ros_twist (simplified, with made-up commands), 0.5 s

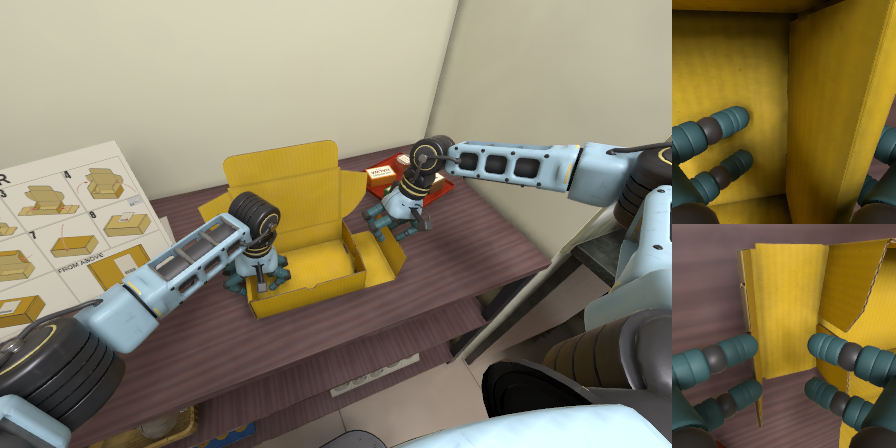R 456 -313 73, 5 32 -95, 12 94 32, 30, tips 19 -24 110, 19 23 111, -19 23 111, -19 -24 110. L 497 -10 7, 3 18 -98, 12 98 18, 45, tips 19 31 115, 19 -30 115, -19 -31 115, -19 31 115. Base. Camera 117 -33 576, 62 -29 -73, -42 -91 0

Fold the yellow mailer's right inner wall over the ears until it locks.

right_twist: {linear: {x: 0.002, y: 0.009, z: 0.001}, angular: {x: 0.00, y: 0.00, z: 0.00}}
right_gripper: {position: 0.037}
right_thumb: {thumb_x: 0.000, thumb_y: -0.003, thumb_z: 0.002}
right_index: {index_x: 0.000, index_y: 0.005, index_z: 0.002}
right_middle: {middle_x: 0.000, middle_y: 0.006, middle_z: 0.003}
right_ring: {ring_x: 0.000, ring_y: -0.007, ring_z: 0.002}
left_twist: {linear: {x: 0.001, y: 0.000, z: 0.000}, angular: {x: 0.00, y: 0.00, z: 0.00}}
left_gripper: {position: 0.059}
left_thumb: {thumb_x: 0.000, thumb_y: 0.000, thumb_z: 0.000}
left_index: {index_x: 0.000, index_y: 0.000, index_z: 0.000}
left_middle: {middle_x: 0.000, middle_y: 0.000, middle_z: 0.000}
left_ring: {ring_x: 0.000, ring_y: 0.000, ring_z: 0.000}
cmd_vel: {linear: {x: 0.000, y: 0.000}, angular: {z: 0.000}}
